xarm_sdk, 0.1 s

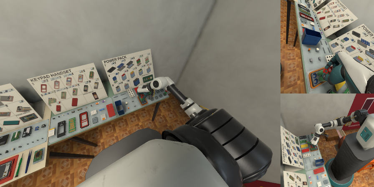R 409 -248 881, 2 0 -100, 77 64 1, 7, tips 15 31 124, 15 61 126, 7 45 63, -10 43 55, -22 42 51. Base. Head -29 54. Camera 57 -40 1506, 50 -28 -82, -48 -88 0
arm.set_servo_cartesian([409.4, -247.5, 881.2, 179.2, 0.7, 129.7])
arm.set_gripper_position(60)
arm.move_thumb(14.7, 31.2, 124.5)
arm.move_index(15.4, 60.7, 126.0)
arm.move_middle(6.6, 45.2, 62.9)
arm.move_ring(-10.4, 43.1, 55.5)
arm.move_little(-22.0, 41.8, 50.6)
base.move(0.0, 0.0, 0.0)
head.move(-28.7, 54.4)

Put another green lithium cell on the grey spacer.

arm.set_servo_cartesian([409.3, -247.3, 882.0, 179.3, 0.7, 129.7])
arm.set_gripper_position(95)
arm.move_thumb(14.8, 27.7, 124.5)
arm.move_index(15.5, 64.2, 126.0)
arm.move_middle(6.5, 45.3, 62.9)
arm.move_ring(-10.6, 43.4, 55.3)
arm.move_little(-21.6, 41.7, 50.6)
base.move(0.0, -0.1, 0.0)
head.move(-28.5, 54.5)
